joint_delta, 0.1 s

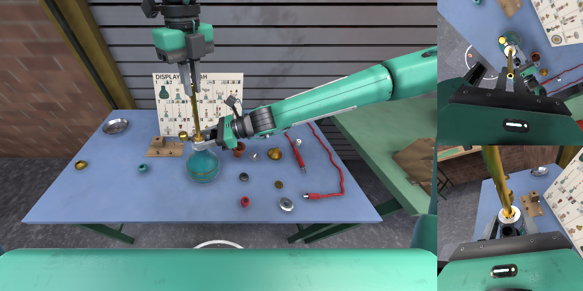R joints 117 30 -128 121 -125 -9 42, 479 59 186, 5 90 -42, 100 -6 0, 53. L joints 142 24 -114 101 -44 84 107, 478 64 368, -1 -1 -100, 67 -74 0, 15. Torso joints 473. Base. Head 0 48. Camera 132 0 543, 67 0 -74, 0 -100 0

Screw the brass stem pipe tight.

R501491490498499502503490 L458518555503461525266485 B500500500
